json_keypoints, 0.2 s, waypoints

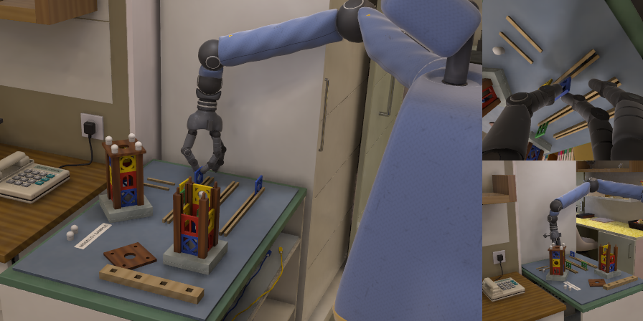R 902 -358 90, -4 21 -98, -55 -82 -15, 22, tips 0 -12 176, 15 57 178, -15 8 177. Base. Camera -287 1128 930, 53 -75 -39, -81 -58 4
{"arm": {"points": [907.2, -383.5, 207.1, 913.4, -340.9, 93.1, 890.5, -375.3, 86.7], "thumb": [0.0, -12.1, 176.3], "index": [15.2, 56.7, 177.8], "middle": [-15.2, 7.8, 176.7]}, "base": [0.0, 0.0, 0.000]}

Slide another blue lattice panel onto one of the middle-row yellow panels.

{"arm": {"points": [889.6, -366.1, 247.4, 891.6, -329.5, 132.3, 876.6, -351.9, 128.1], "thumb": [0.0, -8.8, 175.1], "index": [15.2, 56.9, 177.7], "middle": [-15.2, 4.3, 174.9]}}
